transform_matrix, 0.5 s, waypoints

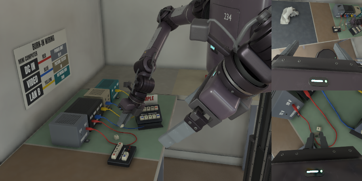R 400 -312 82, 47 -14 -87, -78 -53 -33, 17. L 362 328 450, 44 -52 -73, -63 -76 16, 110. Base. Camera 506 729 687, -15 -90 -40, -98 18 -3
right matrix: 0.417 -0.780 0.467 0.400 -0.838 -0.529 -0.135 -0.312 0.353 -0.335 -0.874 0.082; gripper: 0.017
left matrix: 0.638 -0.629 0.445 0.362 -0.391 -0.762 -0.516 0.328 0.663 0.155 -0.732 0.450; gripper: 0.110
base: 0.000 0.000 0.000

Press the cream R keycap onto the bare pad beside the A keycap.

right matrix: -0.021 -0.957 0.289 0.399 -0.997 -0.003 -0.080 -0.235 0.078 -0.289 -0.954 0.081; gripper: 0.000
